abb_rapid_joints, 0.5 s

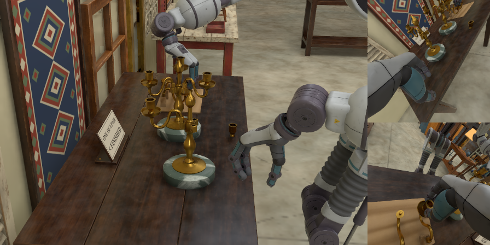R joints 79 50 -89 84 109 -87 -116, 588 -289 107, 3 -2 -100, -84 55 -4, 14, tips 18 38 152, 30 76 155, 6 68 153. L joints -42 47 32 136 62 -53 -15, 311 408 136, -1 0 -100, -88 47 1, 50, tips 21 -23 153, 30 -93 154, 6 -93 154. Torso joints 548. Camera 371 1400 741, 12 -90 -43, -99 -14 1
T_ROB_R: MoveAbsJ [78.9,49.6,-88.6,84.3,109.1,-86.9,-116.3], vmax, fine, tool0;
T_ROB_R: g_MoveTo 13.6;
T_ROB_R: Set_thumb [17.7,38.3,152.2];
T_ROB_R: Set_index [30.3,76.4,155.1];
T_ROB_R: Set_middle [5.7,68.3,152.7];
T_ROB_L: MoveAbsJ [-41.8,47.5,31.9,135.8,62.1,-53.2,-14.8], vmax, fine, tool0;
T_ROB_L: g_MoveTo 49.8;
T_ROB_L: Set_thumb [21.1,-23.0,153.3];
T_ROB_L: Set_index [30.0,-93.0,154.3];
T_ROB_L: Set_middle [5.8,-93.3,154.3];
Set_torso [547.8];

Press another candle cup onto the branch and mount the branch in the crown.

T_ROB_R: MoveAbsJ [78.0,49.1,-88.6,83.2,108.5,-86.3,-117.3], vmax, fine, tool0;
T_ROB_R: g_MoveTo 0.1;
T_ROB_R: Set_thumb [25.4,73.6,137.6];
T_ROB_R: Set_index [29.0,47.9,143.4];
T_ROB_R: Set_middle [6.8,60.4,148.4];
T_ROB_L: MoveAbsJ [-41.6,47.6,31.9,136.0,62.0,-53.3,-14.5], vmax, fine, tool0;
T_ROB_L: g_MoveTo 50.0;
T_ROB_L: Set_thumb [21.2,-23.5,153.3];
T_ROB_L: Set_index [30.0,-92.4,154.5];
T_ROB_L: Set_middle [5.8,-93.7,154.9];
Set_torso [546.7];
